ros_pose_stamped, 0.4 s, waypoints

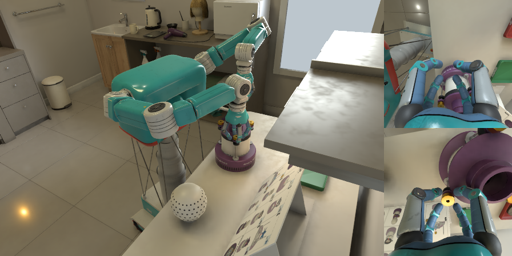R 467 -32 173, -1 1 -100, 67 75 0, 34, tips 0 -24 123, 23 0 123, 0 24 123, -24 0 123. L 342 202 204, 1 -1 -100, 54 84 0, 32, tips 0 23 123, 23 0 123, 0 -23 123, -22 0 123. Base. Camera 945 -754 783, -59 59 -55, 74 67 -6
right_pose: {position: {x: 0.4675, y: -0.0324, z: 0.1726}, orientation: {x: -0.357, y: -0.934, z: -0.005, w: 0.006}}
right_gripper: {position: 0.0340}
right_thumb: {thumb_x: 0.0000, thumb_y: -0.0238, thumb_z: 0.1228}
right_index: {index_x: 0.0235, index_y: 0.0000, index_z: 0.1233}
right_middle: {middle_x: 0.0000, middle_y: 0.0236, middle_z: 0.1231}
right_ring: {ring_x: -0.0238, ring_y: 0.0000, ring_z: 0.1231}
left_pose: {position: {x: 0.3419, y: 0.2019, z: 0.2040}, orientation: {x: 0.284, y: 0.959, z: -0.001, w: 0.006}}
left_gripper: {position: 0.0320}
left_thumb: {thumb_x: 0.0000, thumb_y: 0.0227, thumb_z: 0.1228}
left_index: {index_x: 0.0226, index_y: 0.0000, index_z: 0.1229}
left_middle: {middle_x: 0.0000, middle_y: -0.0227, middle_z: 0.1228}
left_ring: {ring_x: -0.0224, ring_y: 0.0000, ring_z: 0.1233}
base: {forward: 0.0000, left: 0.0000, turn_left: 0.000}

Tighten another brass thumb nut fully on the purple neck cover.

right_pose: {position: {x: 0.4683, y: -0.0322, z: 0.1725}, orientation: {x: -0.363, y: -0.932, z: -0.005, w: 0.007}}
right_gripper: {position: 0.0208}
right_thumb: {thumb_x: 0.0000, thumb_y: -0.0170, thumb_z: 0.1238}
right_index: {index_x: 0.0146, index_y: 0.0000, index_z: 0.1235}
right_middle: {middle_x: 0.0000, middle_y: 0.0158, middle_z: 0.1232}
right_ring: {ring_x: -0.0159, ring_y: 0.0000, ring_z: 0.1233}
left_gripper: {position: 0.0316}
left_thumb: {thumb_x: 0.0000, thumb_y: 0.0228, thumb_z: 0.1228}
left_index: {index_x: 0.0223, index_y: 0.0000, index_z: 0.1229}
left_middle: {middle_x: 0.0000, middle_y: -0.0224, middle_z: 0.1228}
left_ring: {ring_x: -0.0222, ring_y: 0.0000, ring_z: 0.1231}
